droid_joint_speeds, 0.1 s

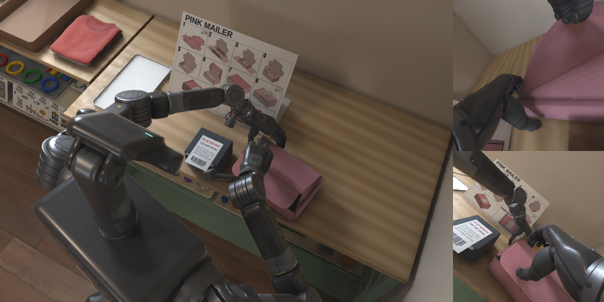R joints 33 20 -55 123 5 -73 43, 427 34 902, 30 21 -93, 84 40 36, 67, tips 15 6 124, 21 88 125, 4 88 125, -12 89 122, -27 90 109. L joints 59 25 -68 57 104 -50 -48, 566 77 776, -11 -24 -96, -50 85 -16, 78, tips 15 -1 124, 21 -94 125, 4 -93 125, -12 -94 122, -27 -95 107. Torso joints 296. Base. Camera -82 -318 1924, 40 35 -84, 67 -74 1

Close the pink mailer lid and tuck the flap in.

[-0.30, 0.17, -0.02, -0.05, -0.49, 0.72, 0.11, 0.30, 0.000, 0.000, 0.000, 0.000, 0.000, 0.000, 0.000, 0.000, 0.000, 0.000, 0.000, 0.000, 0.000, 0.000, 0.000, 0.00, 0.00, 0.00, -0.01, 0.00, 0.00, -0.01, 0.18, 0.000, 0.000, 0.000, 0.000, 0.000, 0.000, 0.000, 0.000, 0.000, 0.000, 0.000, 0.000, 0.000, 0.000, 0.000, 0.000, 0.000, 0.000, 0.00]
